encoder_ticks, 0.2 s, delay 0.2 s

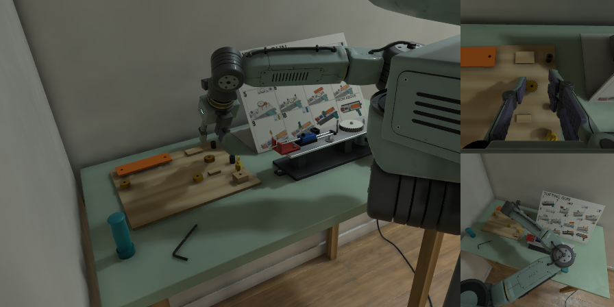R joints 61 97 -82 119 68 -81 -110, 783 -32 88, 57 -10 -82, -16 -99 0, 37. Torso joints 592. Base. Camera 58 382 457, 75 -48 -46, -58 -81 -9
2747,3153,1117,3405,2817,1130,792,37,592,0,0,2048

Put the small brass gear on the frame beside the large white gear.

2733,3125,1079,3403,2773,1158,787,37,593,0,0,2048
